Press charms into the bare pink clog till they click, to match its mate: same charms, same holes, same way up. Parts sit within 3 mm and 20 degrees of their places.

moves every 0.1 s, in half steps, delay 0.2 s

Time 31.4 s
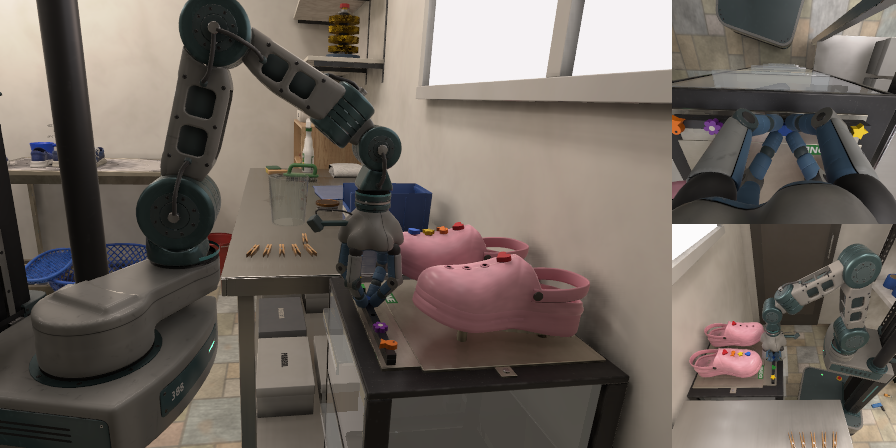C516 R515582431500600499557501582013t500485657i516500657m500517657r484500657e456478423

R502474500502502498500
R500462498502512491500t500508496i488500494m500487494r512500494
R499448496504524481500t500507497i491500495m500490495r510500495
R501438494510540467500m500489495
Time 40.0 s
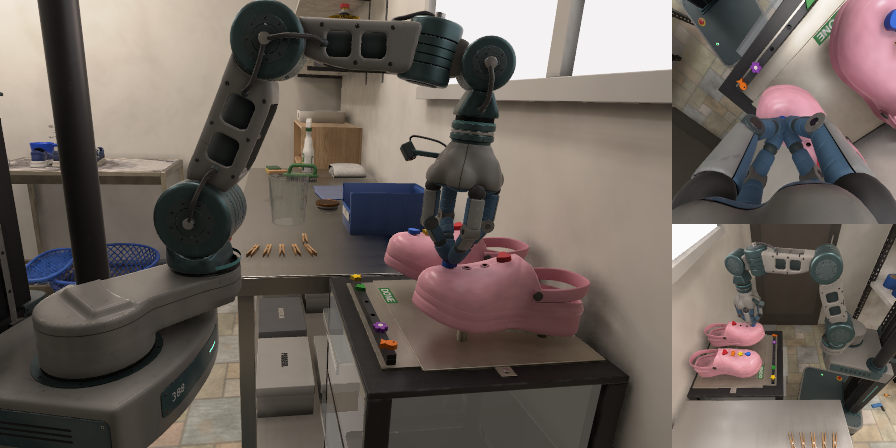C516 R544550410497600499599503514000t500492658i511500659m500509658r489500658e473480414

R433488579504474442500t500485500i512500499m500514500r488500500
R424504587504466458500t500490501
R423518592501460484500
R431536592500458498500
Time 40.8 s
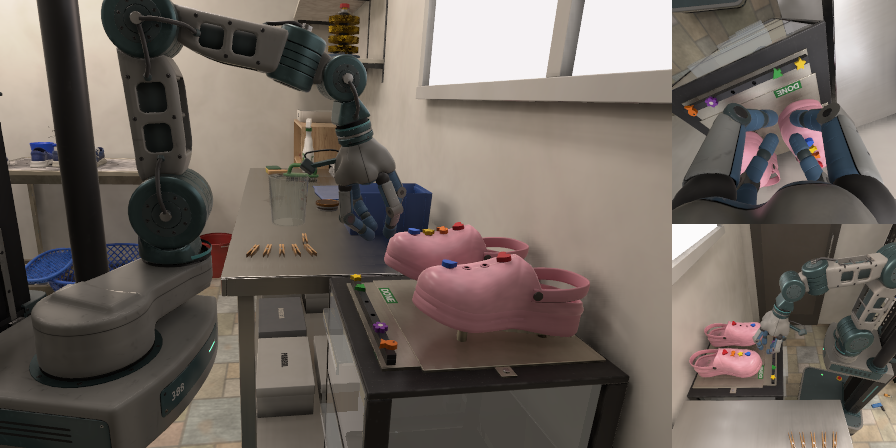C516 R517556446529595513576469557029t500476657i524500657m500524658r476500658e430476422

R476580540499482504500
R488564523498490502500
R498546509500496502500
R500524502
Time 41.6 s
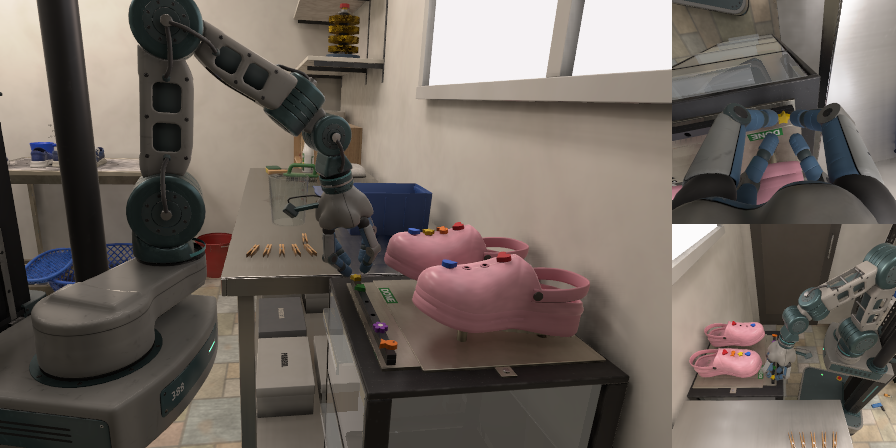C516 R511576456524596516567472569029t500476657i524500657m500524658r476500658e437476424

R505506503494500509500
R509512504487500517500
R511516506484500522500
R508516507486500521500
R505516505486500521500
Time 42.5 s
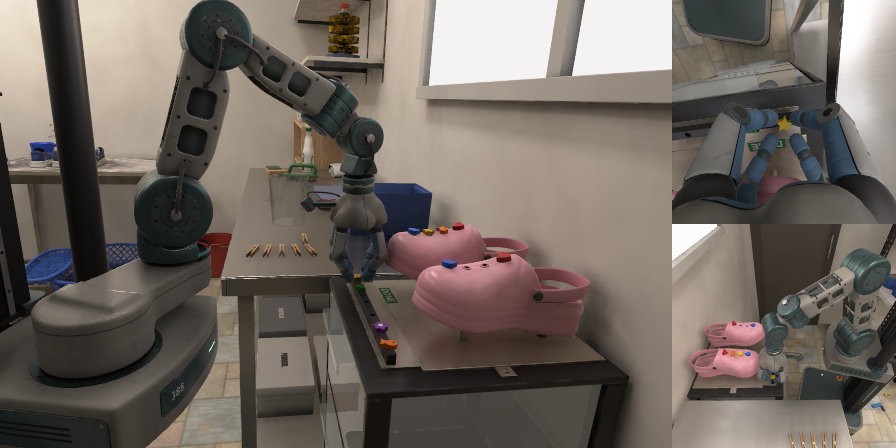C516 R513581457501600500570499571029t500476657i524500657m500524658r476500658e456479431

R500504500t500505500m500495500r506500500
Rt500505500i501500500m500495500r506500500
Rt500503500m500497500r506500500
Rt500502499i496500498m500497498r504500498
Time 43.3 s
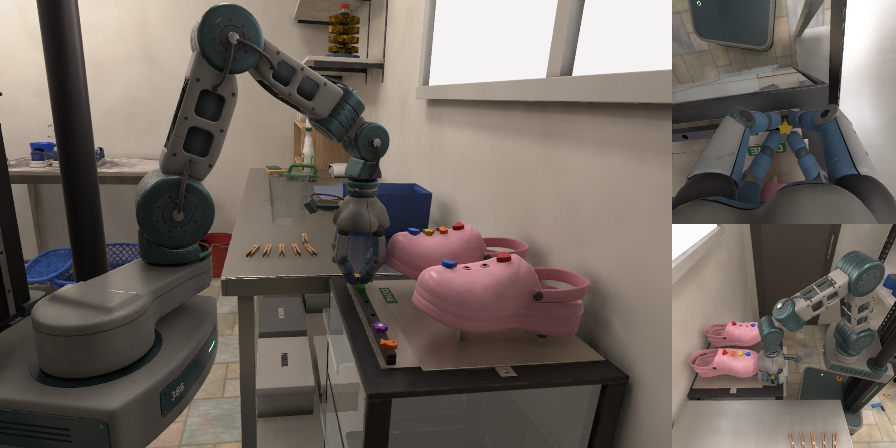C516 R512582457500600500570500571018t500482657i521500657m500518657r484500657e456480432

Rr514500493
hold
R502498498i484500493
R502494498e491502504
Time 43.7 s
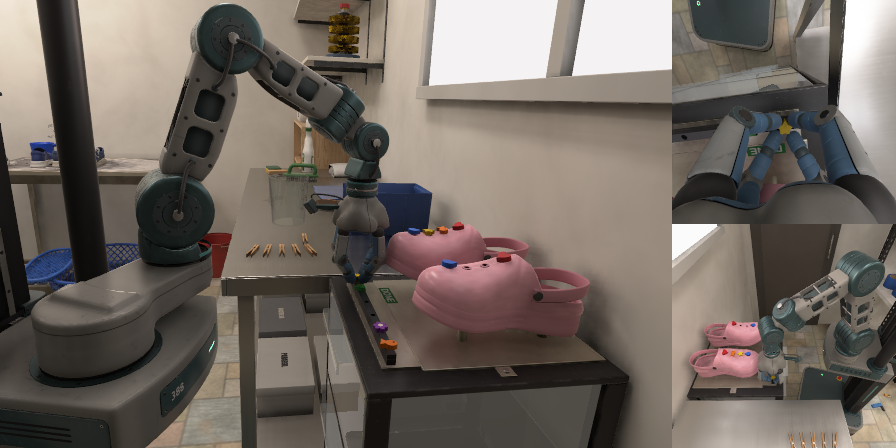C516 R512582457500600500570500571017t500482657i521500657m500518657r484500657e456480432

R502486498i483500492m501486493
R500478498500502498500
R502466498501502496500
R502454498504500491500t500506498i490500495m501490495r509500496
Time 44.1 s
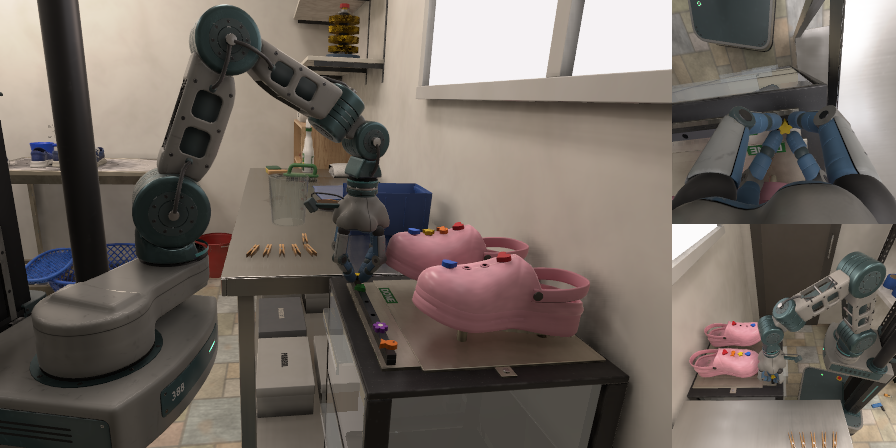C516 R512580457500600500570500571017t500483656i519500657m500518657r484500657e455480432

R508438488508500480500m501490495
R515426472513500465500m501490495
R528422457512500459500m501490495
R540426445507500464500m501489495r510500495
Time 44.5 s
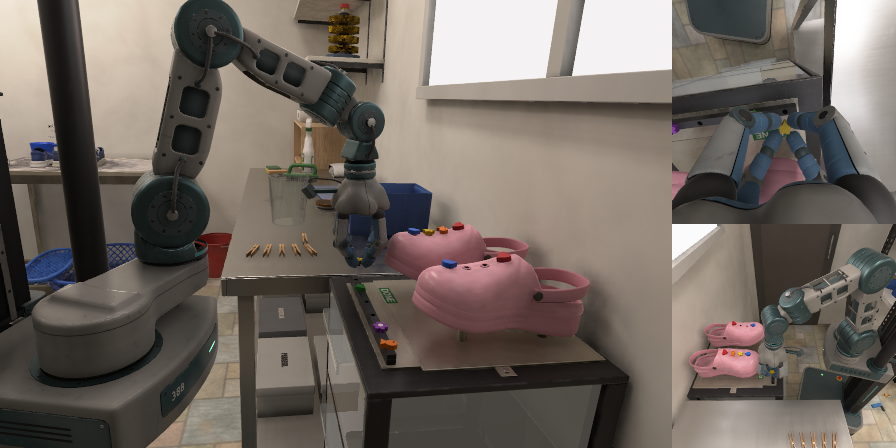C516 R514569455511599504570489570017t500482657i519500657m500518657r484500657e442476426

R554436434499500478500m501489495
R562446426493500487500m501490495
R565456421491500494500m501490495
R567464419491500496500t500507496i488500494m501488494r511500494
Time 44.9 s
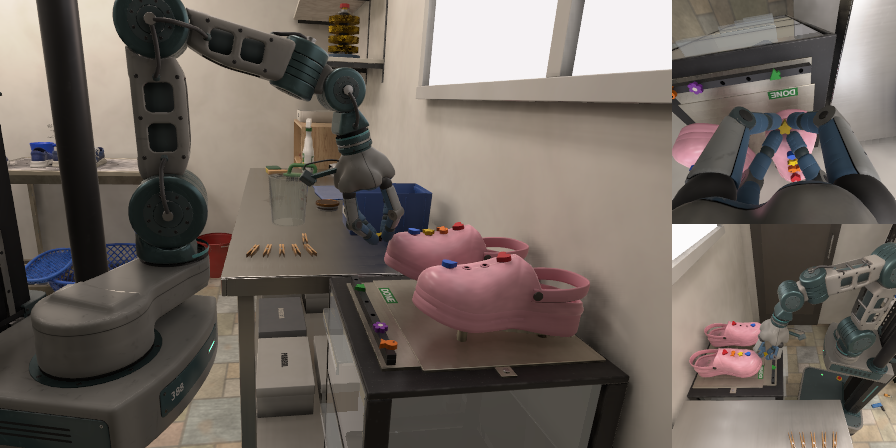C516 R524554443533594508565471570017t500482657i519500657m500518657r484500657e435476421

R570474416491502506500t500508496i487500493m501486493r513500493
R572482415491502524500t500509496i485500493m501485493r514500493
R570490422494500538500m501485493
R563496432498500541500m501485493
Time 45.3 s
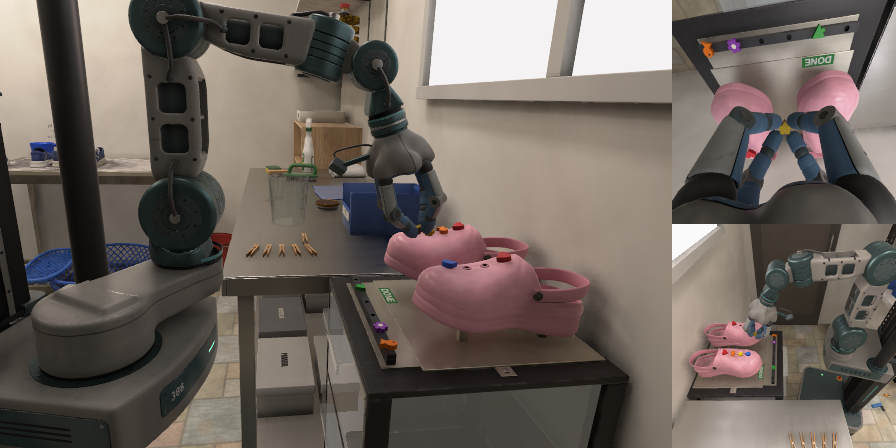C516 R538547425531595501566478571017t500483657i519500657m500518657r484500657e450476419

R548500445501500535500m501485493
R535504460501500522500m501485493
R520504477m501485493
R507502492500500502500t500505497i490500495m501489495r509500495
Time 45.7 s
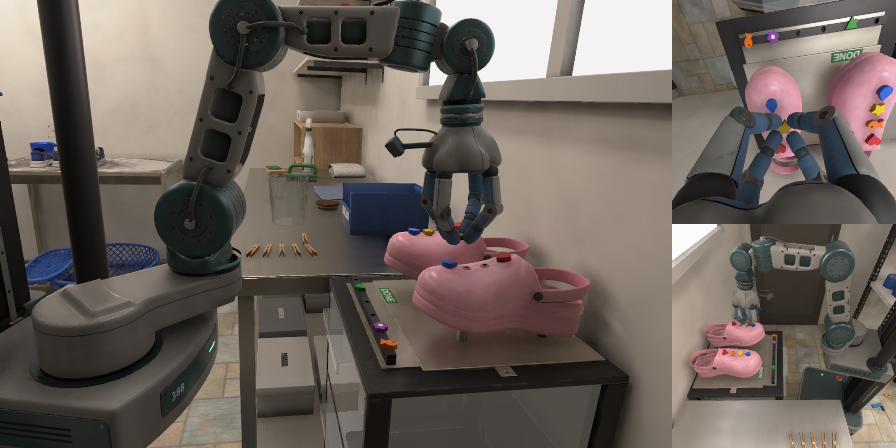C516 R549546411505600500570497572017t500483657i519500657m500518657r484500657e476480412

R500500498m501489495
Rm501489495
Rm501489495
Rm501489495
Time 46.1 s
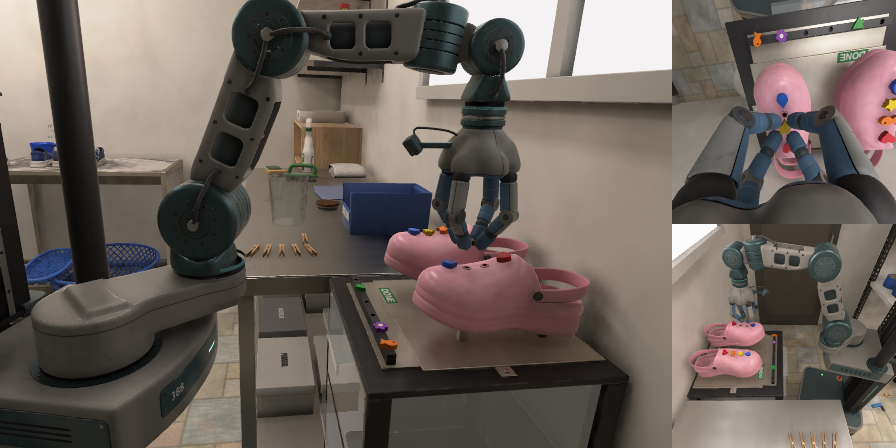C516 R551547409502600500570498572017t500482657i519500657m500518657r484500657e477481411

R500512502m501489495
R500526502t500506498m501489495
R500530500m501489495
R500524500m501489495
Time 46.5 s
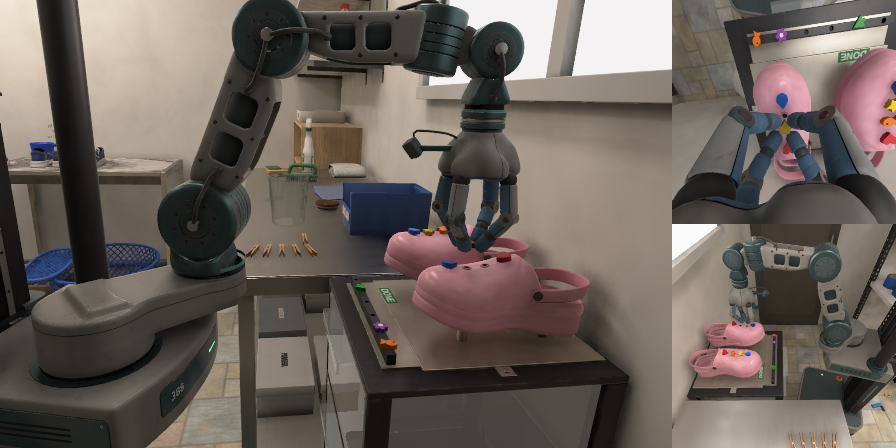C516 R551549409502600500570498572017t500482657i519500657m500518657r484500657e477481411

R502516500m502489495
R500512500m502489495
R500510498m502489495r509500496
R500508498m502489495
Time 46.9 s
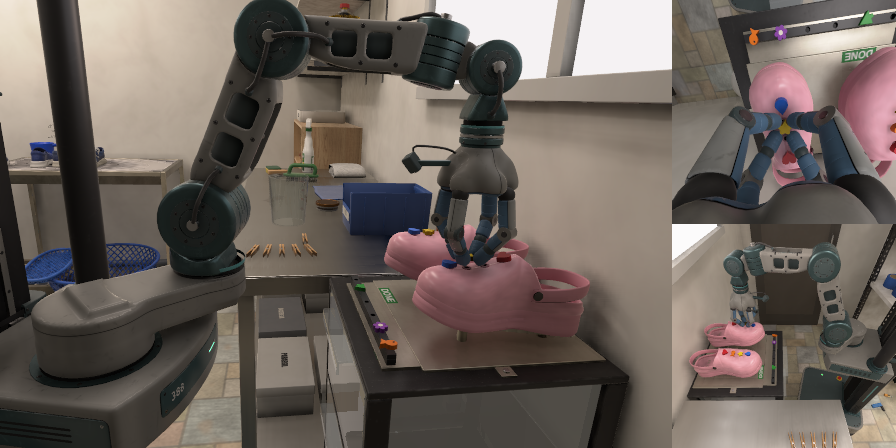C516 R551553409502600500570498572017t500482657i519500657m500518657r484500657e478481411

R500504500m502489495
R500502502m502489494
R500502500m502489494
Rm502489494
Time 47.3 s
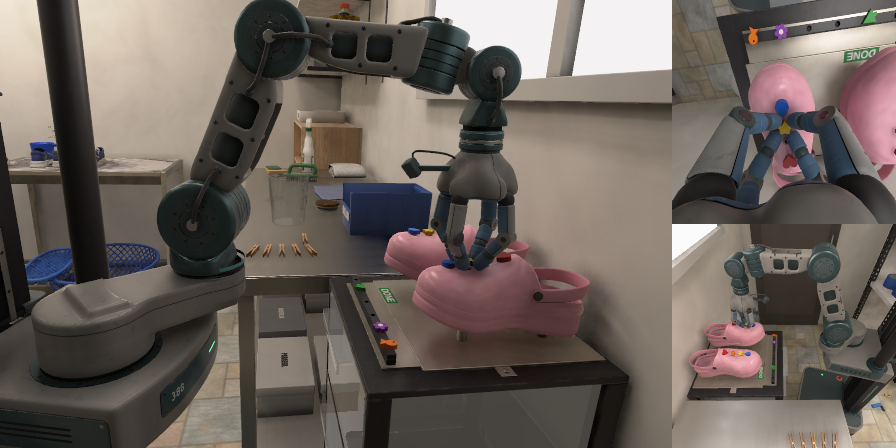C516 R551555409502600500570498572017t500482657i519500657m500518657r483500657e478481411

Rm501489495
Rm501489495
Rm501489495
Rt500503499i495500498m501494498r505500498
Rt500499500i501500500m500500499r500500499
Rt500498500i502500500m500502500r498500500
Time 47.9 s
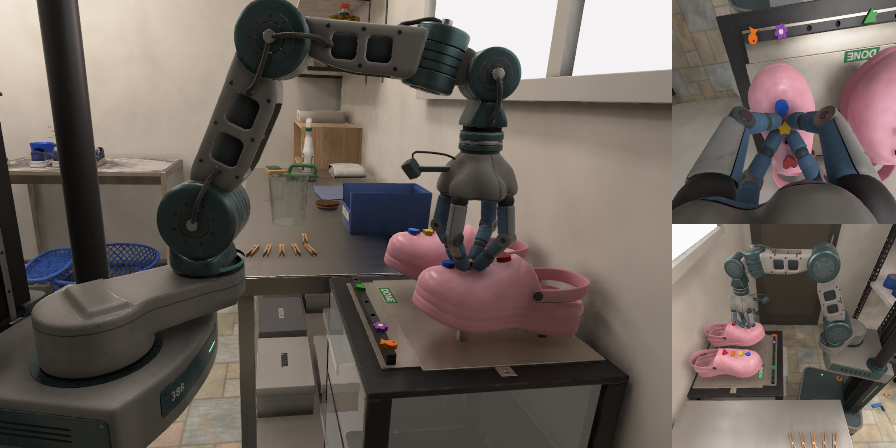C516 R551555409502600500570498572017t500482657i519500657m500518657r483500657e478481411

Rt500496500i503500500m500503500r496500500
Rr497500500
Rt500498500m500502500
Ri500500499m500502500
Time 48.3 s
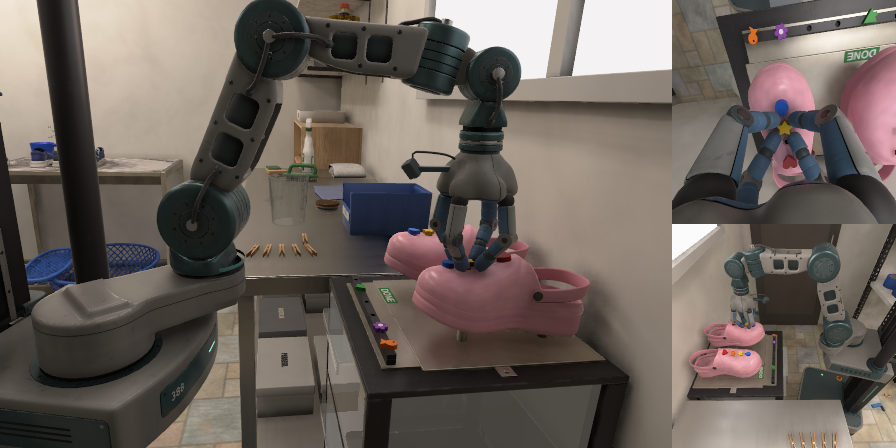C516 R551555409502600500570498572023t500478657i522500657m500520657r480500657e478481411

Rm500502500
R500496500m500502500
R500486500m500501500
R500482500i500500501r498500500e497502505
R498484500i501500501e497502505
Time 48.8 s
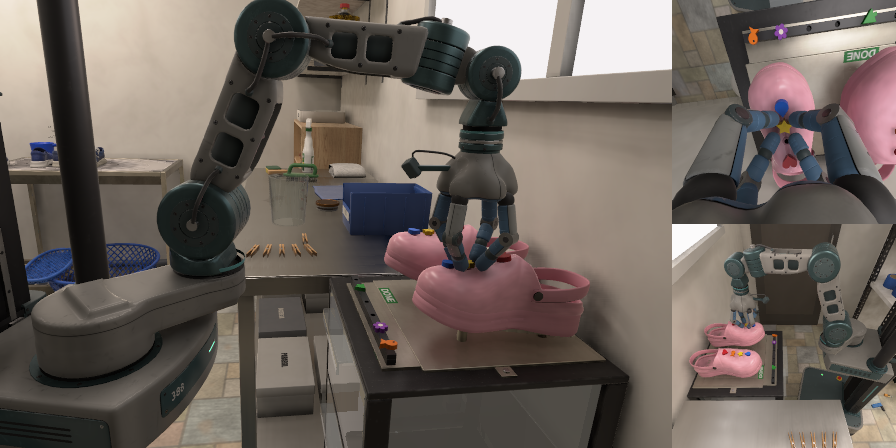C516 R551554409502600500570498572026t500478657i522500656m500523657r479500657e478481411

R498490502t500499500e498500502
R500494500
R500498498
hold
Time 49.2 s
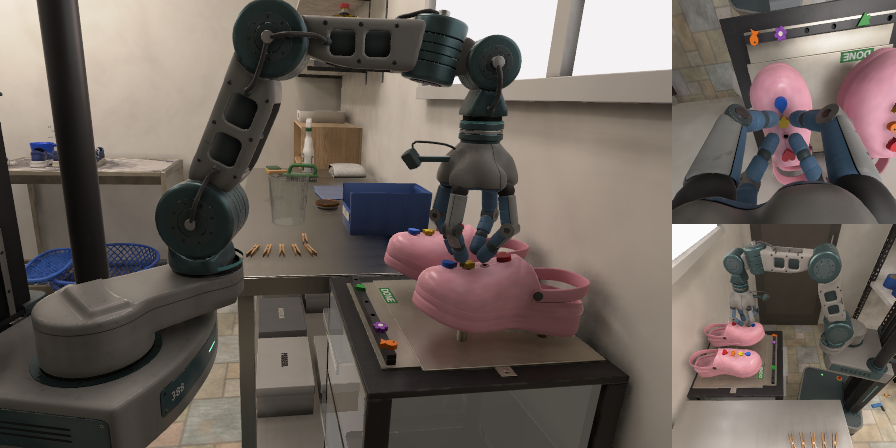C516 R551551409502600500570498572027t500477657i523500657m500523657r477500657e477481412

hold
Rt500505500i495500500m500496500r504500500
hold
Rr504500500
Rt500505500i495500500m500496500r504500500
Rt500505500i495500500r504500500
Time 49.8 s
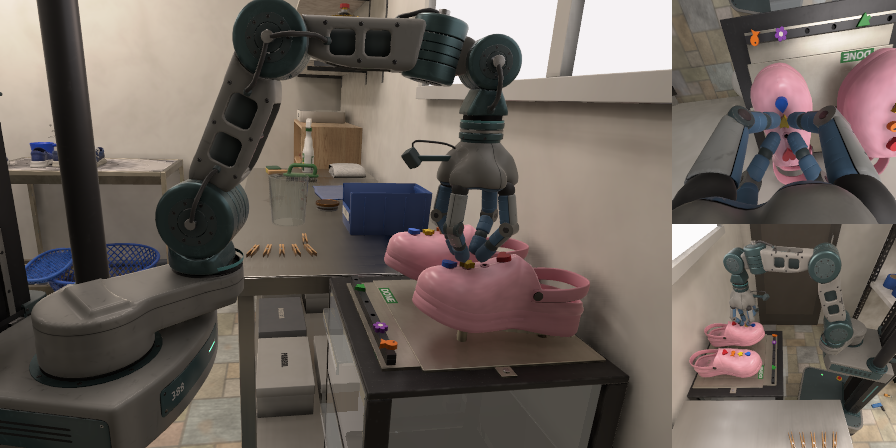C516 R551551409502600500570498572019t500481657i519500657m500519657r481500657e477481412

Rt500505500i495500500m500496500r504500500
Rt500505500i495500500m500496500r505500500
Rt500505500i495500500m500496500r504500500
Rt500505500i495500500m500496500r505500500
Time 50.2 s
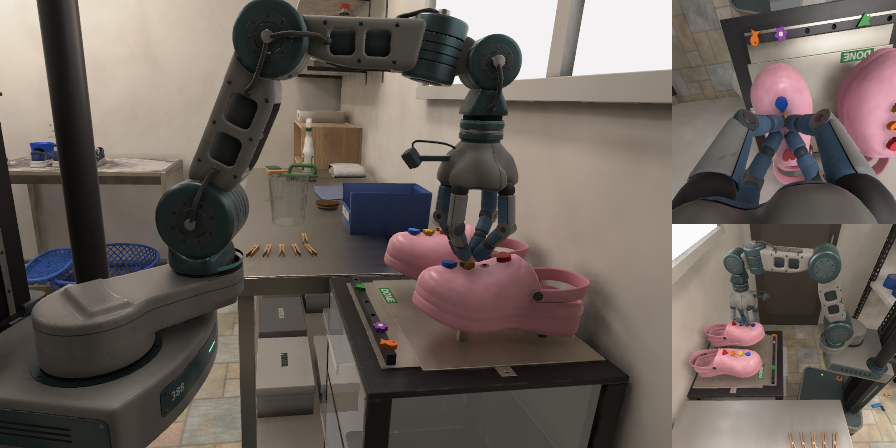C516 R551551409502600500570498572009t500487657i513500657m500515657r485500657e477481412

Rt500506500i494500500m500496501r505500500
Ri494500499m500496500r505500500
R500504500m500494500r507500500
R500508500i495500498m500495499r505500499
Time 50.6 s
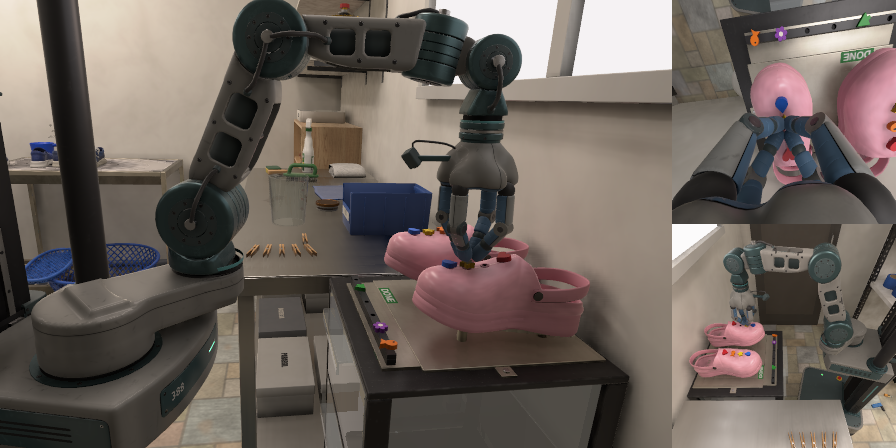C516 R551551409502600500570498572004t500490659i511500659m500512658r488500659e477481412

R498508500t500508496i490500495m500493496r508500495
R498504500t500507496i490500495m500493496r508500495
R500502500500504500500t500509495i488500494m500491495r510500494
R502502500500512500500t500514493i482500490m500485492r516500491
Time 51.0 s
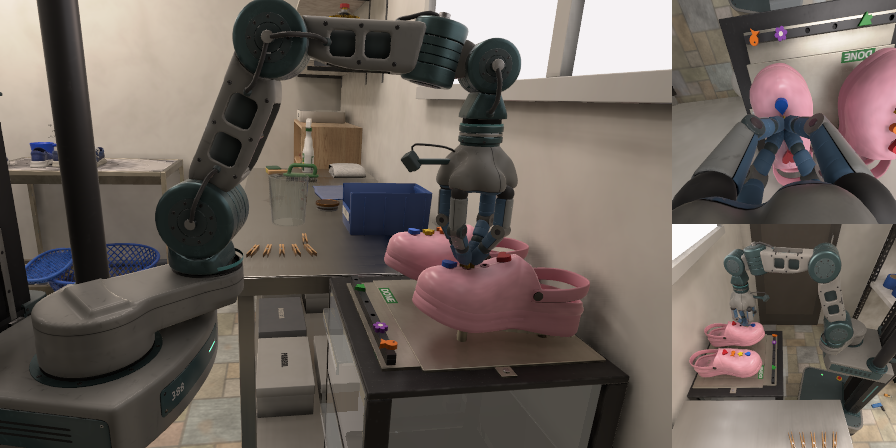C516 R551552409502600500570498572002t500490659i511500659m500511658r489500659e477481412

R500502500502534500500t500516492i479500488m500482490r519500489
R500502500502554500500
R500502500502562500500
R500502502502560502500
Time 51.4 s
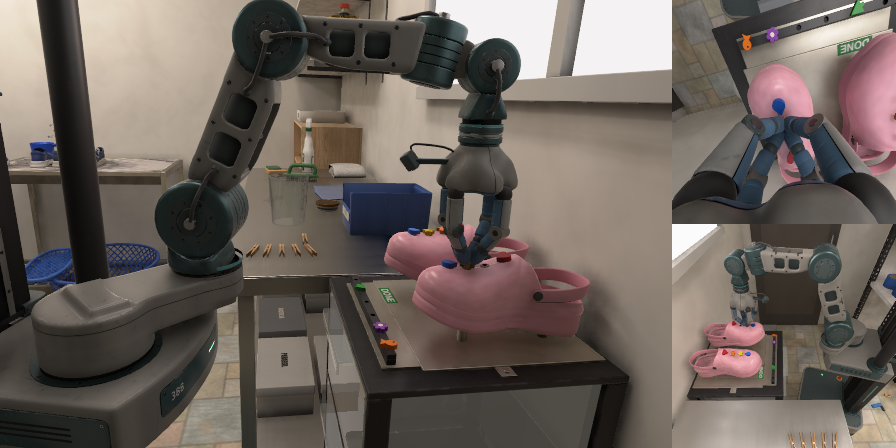C516 R551552409503600500584498554002t500491659i510500659m500511658r489500659e477481412

R500502502502542502500
R500504500500522500500
R500508500
R500514500
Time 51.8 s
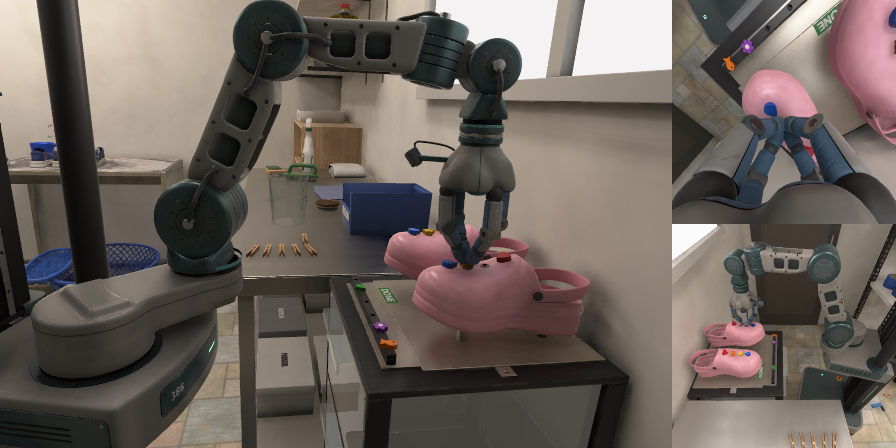C516 R551552409502600500597498526001t500491659i510500659m500511658r489500659e477482412

R500520500
R502526500
R502530502494500501500
R502532502490500502500
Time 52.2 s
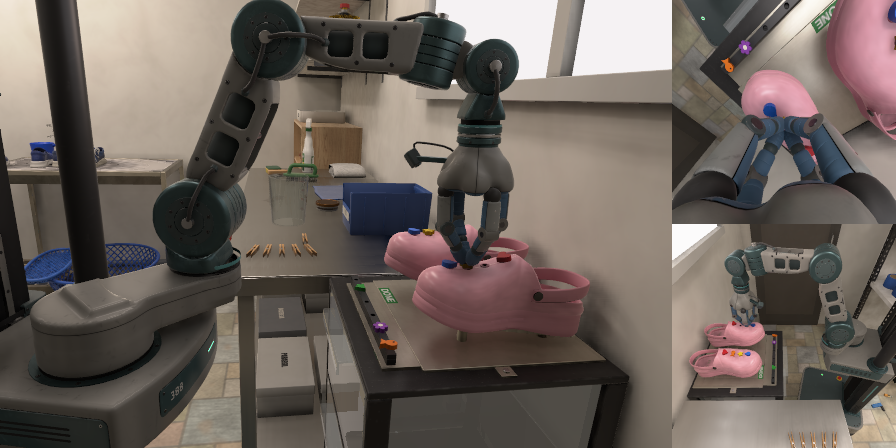C516 R551553409503600500597497525001t500491659i510500659m500511658r489500659e477481412

R504532501497500507500
R504532499507500513500
R504532497512498508500
R502532498512500498500
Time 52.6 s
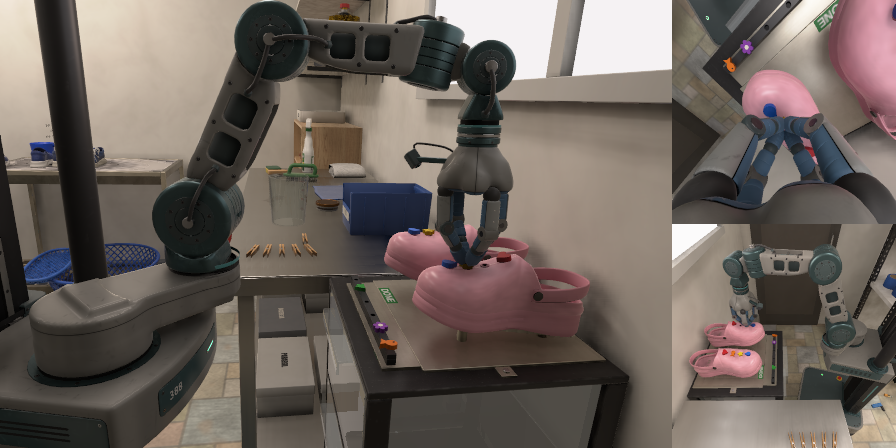C516 R551553409500600499597500525001t500491659i510500659m500511658r489500659e480482413

R500532500504500489500
R500532502495500487500e470498523
hold
R502532502498500498500
